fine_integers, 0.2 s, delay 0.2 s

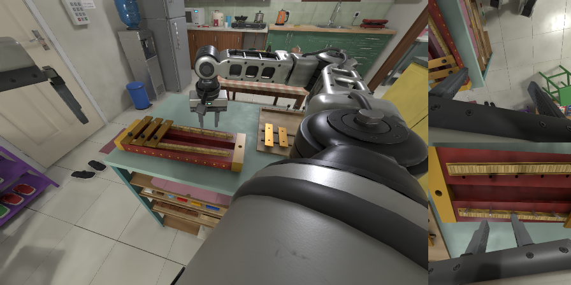R 370 -375 115, 10 -11 -99, 74 67 0, 40. L 428 -21 275, 0 0 -100, 0 100 0, 110. Base. Head -51 44. Camera 92 -63 428, 45 -55 -70, -77 -63 0
37037,-37514,11508,12198,27415,-890,4017,42792,-2063,27454,-24,31415,-16,11000,0,0,0,-8851,7752

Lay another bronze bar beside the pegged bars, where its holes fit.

30452,-45271,10748,14137,27143,-668,4017,42789,-2055,27457,-25,31408,-7,11000,3,3,5,-8846,7749
